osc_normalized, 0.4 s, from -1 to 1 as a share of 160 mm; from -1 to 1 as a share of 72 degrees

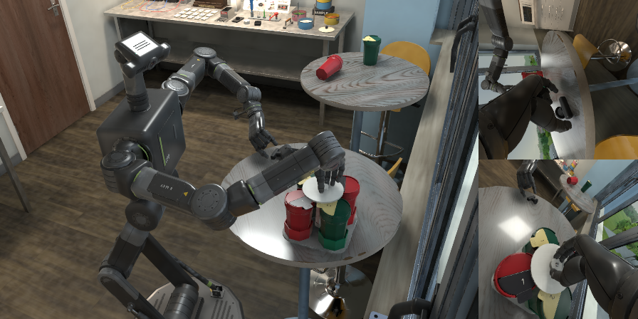R 566 -118 1205, 1 1 -100, 6 100 1, 21, tips 15 28 124, 21 65 125, 4 65 125, -13 60 122, -27 61 109. L 360 226 1074, 69 -16 -71, 23 97 0, 48, tips 15 -3 125, 15 -90 126, 6 -44 74, -10 -40 66, -21 -39 59. Base. Camera 591 -1115 2014, -21 78 -59, 98 21 -6

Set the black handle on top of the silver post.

[0.000, 0.000, 0.000, 0.000, 0.000, 0.000, 0.87, 0.000, 0.000, 0.000, 0.000, 0.000, 0.000, 0.000, 0.000, 0.000, 0.000, 0.000, 0.000, 0.000, 0.000, 0.000, 0.077, -0.016, -0.077, 0.000, 0.000, 0.000, 0.15, 0.000, -0.031, 0.000, 0.000, 0.033, 0.000, 0.000, 0.000, 0.000, 0.000, 0.000, 0.000, 0.000, 0.000, 0.000, 0.000, 0.000, 0.000]
